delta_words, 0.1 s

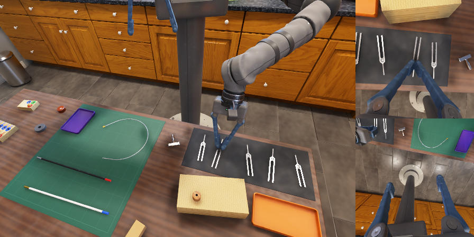R -92 242 600, 0 100 0, -100 0 -3, 124. L 119 539 358, -14 93 -34, -92 0 39, 0. Camera 557, -4 74 67, 100 5 0

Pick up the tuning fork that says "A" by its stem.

R right 0 L right 4 down 2 away 8 tipaway 0
